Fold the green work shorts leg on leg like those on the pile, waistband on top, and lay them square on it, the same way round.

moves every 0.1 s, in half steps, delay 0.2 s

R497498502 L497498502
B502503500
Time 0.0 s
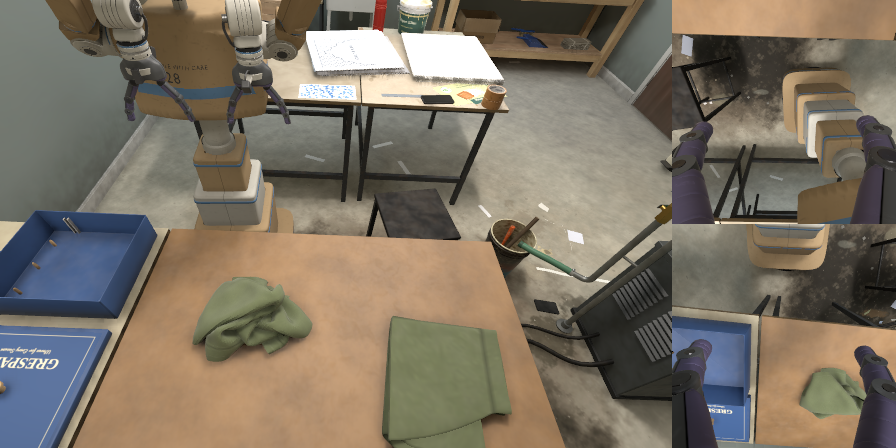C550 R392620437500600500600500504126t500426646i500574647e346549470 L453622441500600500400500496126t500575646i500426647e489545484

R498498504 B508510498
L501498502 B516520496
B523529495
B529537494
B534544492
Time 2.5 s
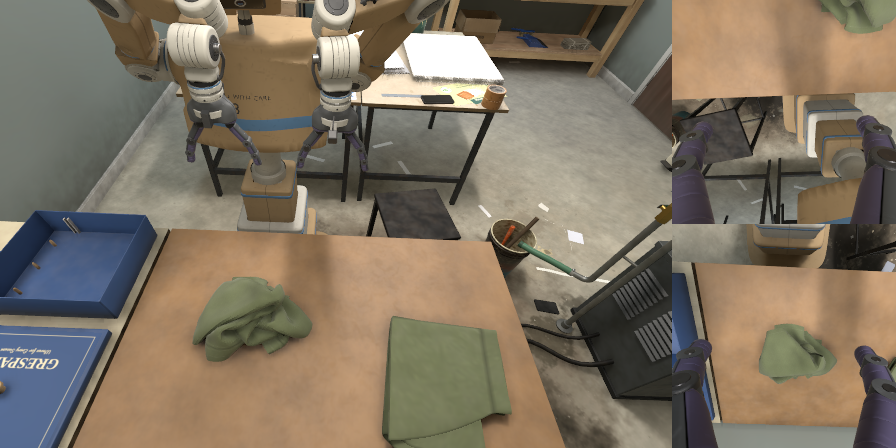C550 R440620396500600500600500498126t500426646i500574647e396549433 L501622397500600500400500498126t500575646i500426647e540546436

R498506497501500497500e497498499 L506500494500462500500
R496504498 L506500494500462500500
R495506496 L508500495499462498500
R497506495499498498500 L510500494499462498500
R497508495 L509500492500462500500
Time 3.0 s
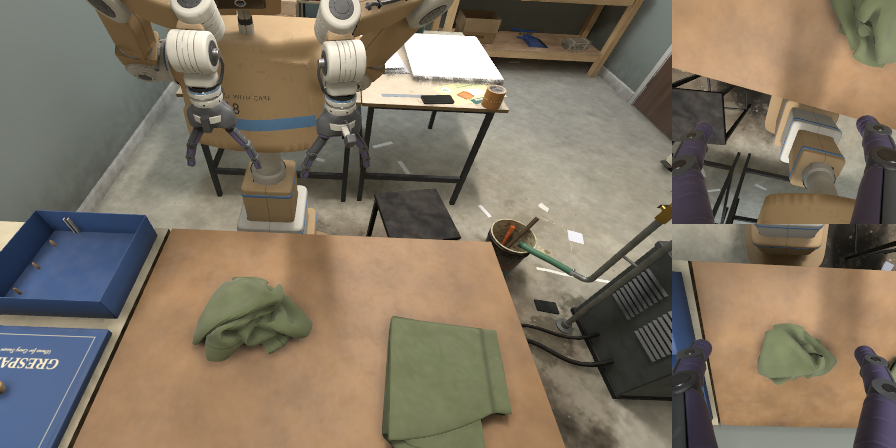C550 R440622395501600501600499498126t500426646i500574647e395549433 L503623395499600501406500467126t500575646i500426647e541547435

R497508495500500496500 L511502491500462500500e496500498
R496508493 L511502491500464500500e495494503
R496508493 L512500490499462498500e496498500
R496510493499498498500 L514500491499462498500
R497512492 L515502490500462500500
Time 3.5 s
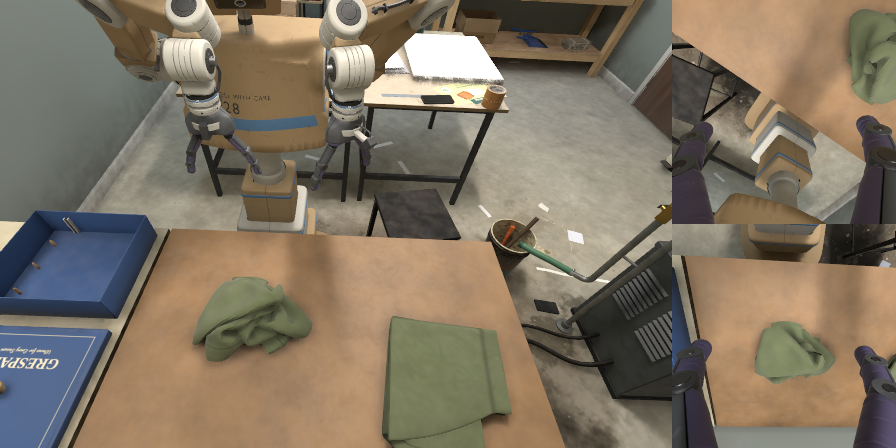C550 R440625392503600500600497498126t500426646i500574647e394551430 L507624391500600500424500435126t500575646i500426647e542547435

R496510490500498496500 L514502489500462500500
R496512490 L515502486500462500500
R495512492 L515502486499462498500
R496512490499500498500 L516502488499462498500
R497512492500500496500 L515504490500464500500e497502495
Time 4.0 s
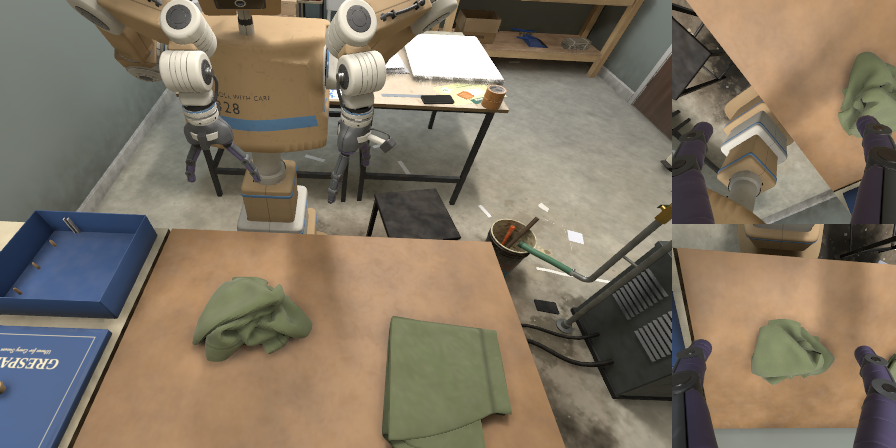C550 R440628389505600501600495500126t500426646i500574647e392553428 L511625388499600501449500414126t500575646i500426647e543549433

R497512492 L516504488500464500500e492496498
R496512490500498496500 L515502486499462498500
R495512489 L518502487499462498500
R494512490 L518502487500462500500
R496512490498500497500 L518502487500462500500
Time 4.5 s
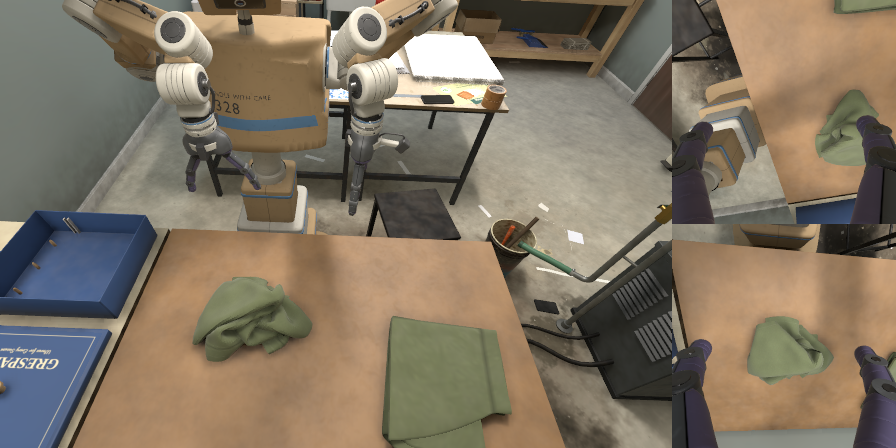C550 R440632386508600501600492500126t500426646i500574647e391556424 L516627383500600500484500401126t500575646i500426647e543550432

R497514492500500496500 L518502487500462500500
R496514490500500496500 L516502485499462498500
R495512489 L518504487499464498500
R495514489501498497500 L518504487499462498500
R496514490500498496500 L518502487500462500500e492504491
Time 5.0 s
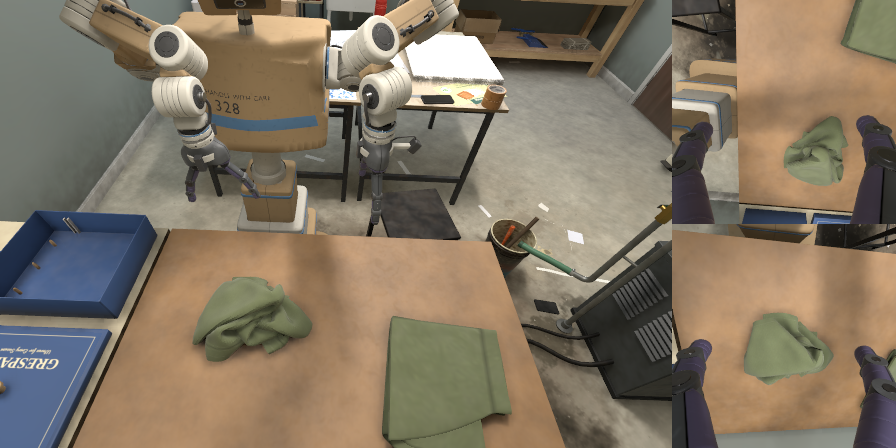C550 R439636382510599500599490501126t500426646i500574647e390559421 L522628379500600501519501402126t500575646i500426647e544553429

R496512490 L518502487500462500500e487500494
R495512492498500497500 L515502486499464498500e490502492
R496512490 L516502488499462498500e494510487
R496512490500498496500 L516502488500462500500e495512484
R496514490 L518504487500462500500
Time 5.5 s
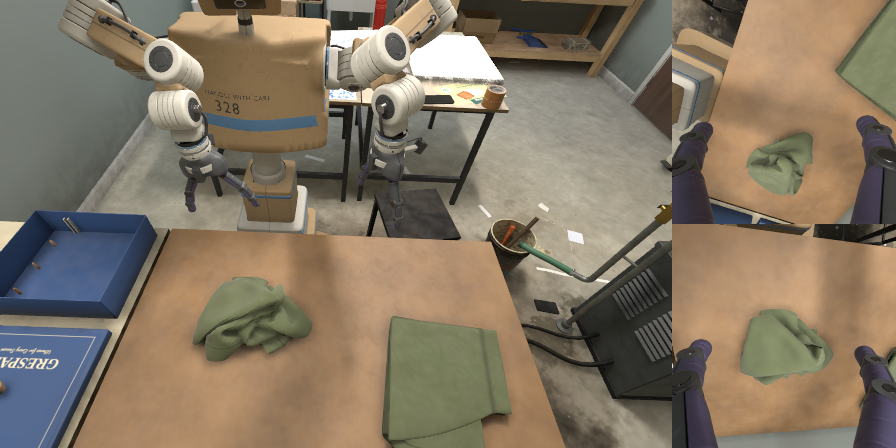C550 R439640379513599500599487502126t500426646i500574647e389562419 L527630374500600500552500414126t500575646i500426647e543554428

R496512490 L516502488499462498500
R496512490499500498500 L516502488499462498500
R497512492500500496500 L516502488500462500500
R496512493 L514502489500462500500
R495510492 L512502490499464498500e488508489
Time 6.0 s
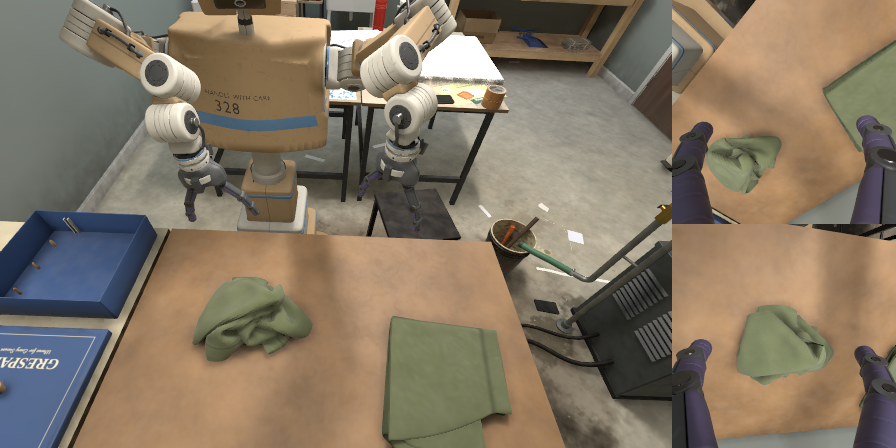C550 R439644376515599501599485503126t500426646i500574647e388564417 L531631371500600501576501435126t500575646i500426647e542556425

R496510493499498498500 L512502490499464498500e486504490
R497510495500498496500 L512500490500462500500e485508488
R496508493 L512500490500462500500
R497508492 L511502491499464498500
R498508494499500498500 L512502493499462498500
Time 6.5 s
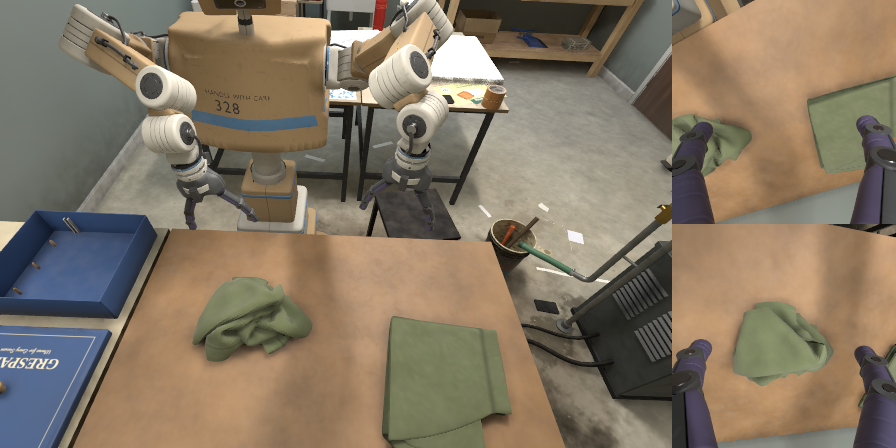C550 R438647373518598501598482503126t500426646i500574647e387568415 L536632367499600501595501467126t500575646i500426647e540559422

R497508495 L512502493500462500500
R495506496498500497500 L510500494500462500500e485508488
R495506496 L508500495499462498500
R495506496501500497500 L507500496499462498500
R498506497 L507502496500462500500
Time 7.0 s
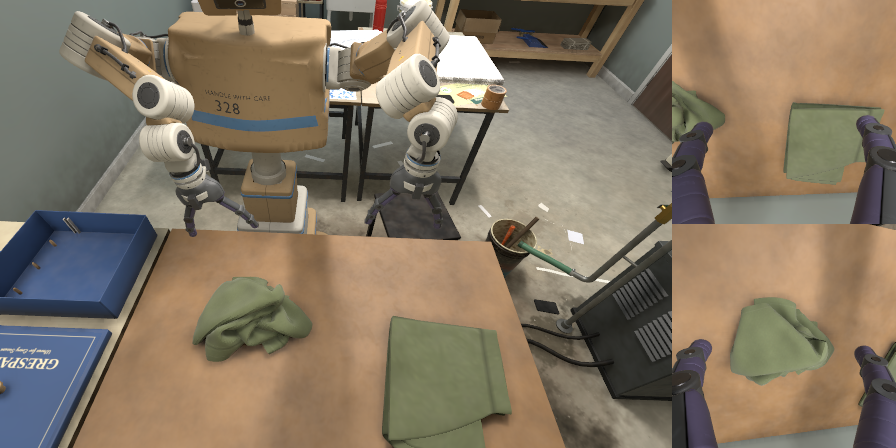C550 R438650370520598500598480504126t500426646i500574647e387569414 L539633364500600501600500498126t500575646i500426647e539561420

R499504498 L505500497500464500500
R497502499499498498500 L504500500500466500500
R496500500 L501498502499478498500
Le492500498
R498498504
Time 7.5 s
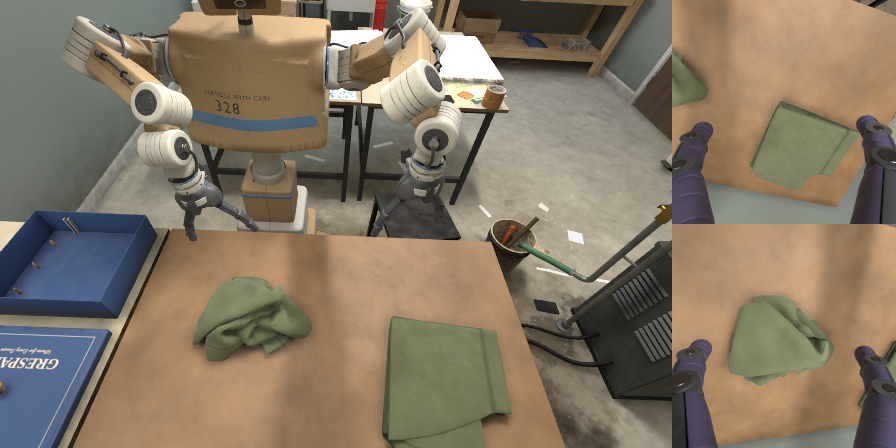C550 R438651369521598501598479504126t500426646i500574647e387571413 L541634362500600501595500530126t500575646i500426647e537563417

hold
hold
hold
hold
R496496505 L497496507
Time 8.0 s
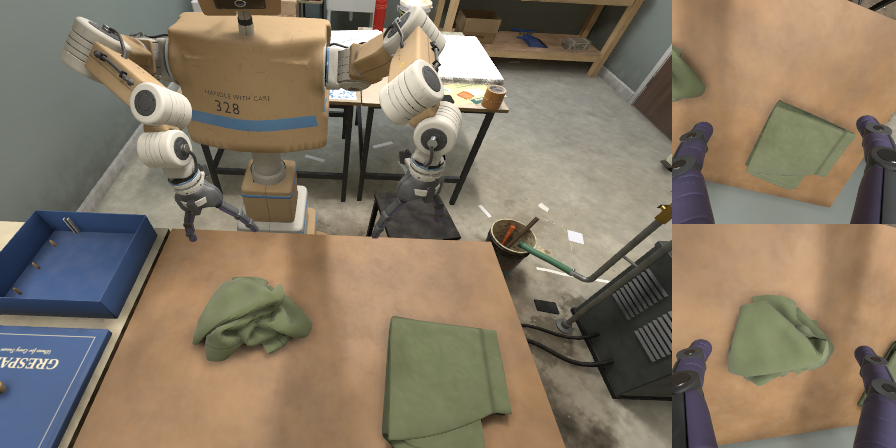C550 R438651369521598501598479505126t500426646i500574647e387571413 L541634362500600500595500532126t500575646i500426647e537563418

R494496506 L495494508
hold
hold
hold
R498504504498500501500t500502501i500498501 L494502509498504501500
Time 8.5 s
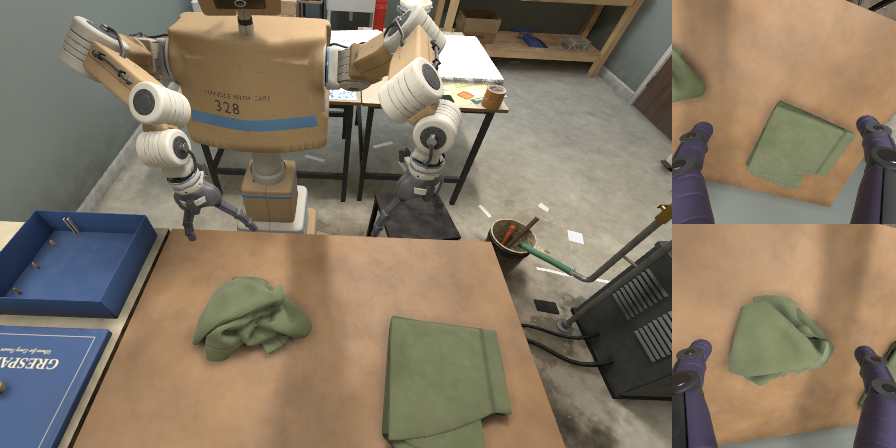C550 R438651369521598501598479505126t500426646i500574647e386571413 L541633362500600500595500532126t500575646i500426647e537562418

R496510505496498500500t500508503i500488504 L489506512498510501500
R496514505494496502500t500504501i500496501 L484508512498514501500
R492516503494496502500t500509503i500485504 L481508512496518500500
R492522503492496503500t500499498i500502498 L480508513494520502500
R492524503492496503500t500499498i500502497 L479508516494522502500
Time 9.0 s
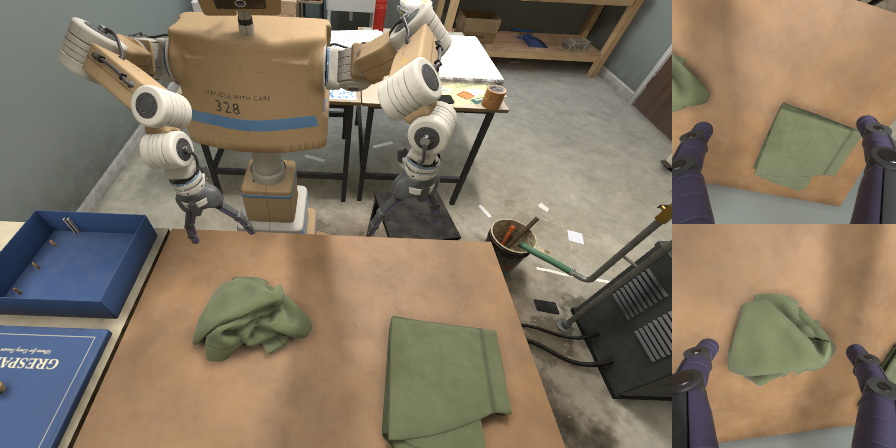C550 R438654369520598498598480507119t500431648i500567649e385572413 L539635363500600499597501524126t500575646i500426647e540562420

R492524503490494504500t500499497 L477510517497524502500
R492526503489494502500t500503499i500500498 L475514516497526502500
R492530503489494502500t500505499i500497499 L475514516494528502500
R490530504489494502500t500506500i500496500 L473514517494530502500
R490530504488492503500t500504500i500495500 L473514517494530502500
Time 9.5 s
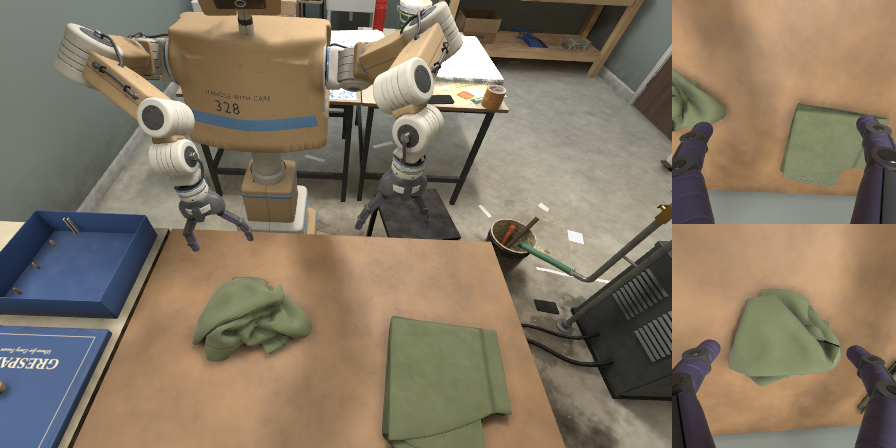C550 R436661369518598491598483513114t500434646i500565647e383574412 L533639366498600495600502502126t500575646i500426647e547562423

R491530501488492503500i500495500 L473514517494530502500
R491532501489494505500t500502500i500495500 L473516517495530503500
R490534504489494505500t500502500i500495500 L472516520495532503500
R492534503488492503500t500503500i500495500 L471516518494532502500
R489532502489492502500t500503500i500495500 L473514517494530502500
